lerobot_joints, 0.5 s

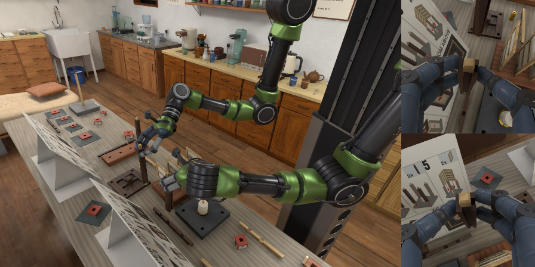R joints 11 -2 111 51 -79 62, 596 -208 310, 73 5 -68, 7 -100 0, 16, tips 0 -18 145, 12 15 146, -12 15 146. L joints -16 8 92 58 -94 39, 536 -78 270, 42 -61 -67, -83 -56 -2, 14, tips 0 15 145, 12 -16 147, -12 -16 147. Torso joints 779. Base. Camera 661 454 795, -33 -77 -54, -93 37 4
{"right_j1.pos": 10.9, "right_j2.pos": -1.8, "right_j3.pos": 111.2, "right_j4.pos": 50.9, "right_j5.pos": -79.4, "right_j6.pos": 61.6, "right_grip.pos": 12, "right_thumb_x.pos": 0.0, "right_thumb_y.pos": -17.9, "right_thumb_z.pos": 145.1, "right_index_x.pos": 11.5, "right_index_y.pos": 14.8, "right_index_z.pos": 146.5, "right_middle_x.pos": -11.5, "right_middle_y.pos": 14.7, "right_middle_z.pos": 146.3, "left_j1.pos": -16.4, "left_j2.pos": 8.3, "left_j3.pos": 92.3, "left_j4.pos": 58.5, "left_j5.pos": -93.6, "left_j6.pos": 39.5, "left_grip.pos": 11, "left_thumb_x.pos": 0.0, "left_thumb_y.pos": 15.2, "left_thumb_z.pos": 145.0, "left_index_x.pos": 11.5, "left_index_y.pos": -16.2, "left_index_z.pos": 146.8, "left_middle_x.pos": -11.5, "left_middle_y.pos": -16.4, "left_middle_z.pos": 146.7, "t1.pos": 779.3, "forward.pos": 0.0, "left.pos": 0.0, "turn_left.pos": 0.0}

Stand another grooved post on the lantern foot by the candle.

{"right_j1.pos": 10.8, "right_j2.pos": -1.7, "right_j3.pos": 111.1, "right_j4.pos": 50.9, "right_j5.pos": -79.4, "right_j6.pos": 61.6, "right_grip.pos": 1, "right_thumb_x.pos": 0.0, "right_thumb_y.pos": -10.1, "right_thumb_z.pos": 142.5, "right_index_x.pos": 11.5, "right_index_y.pos": 8.7, "right_index_z.pos": 144.4, "right_middle_x.pos": -11.5, "right_middle_y.pos": 8.0, "right_middle_z.pos": 143.7, "left_j1.pos": -24.1, "left_j2.pos": 6.0, "left_j3.pos": 85.2, "left_j4.pos": 58.3, "left_j5.pos": -90.6, "left_j6.pos": 30.3, "left_grip.pos": 0, "left_thumb_x.pos": 0.0, "left_thumb_y.pos": 6.7, "left_thumb_z.pos": 141.6, "left_index_x.pos": 11.5, "left_index_y.pos": -8.1, "left_index_z.pos": 143.8, "left_middle_x.pos": -11.5, "left_middle_y.pos": -9.4, "left_middle_z.pos": 144.5, "t1.pos": 779.4, "forward.pos": 0.0, "left.pos": 0.0, "turn_left.pos": 0.0}
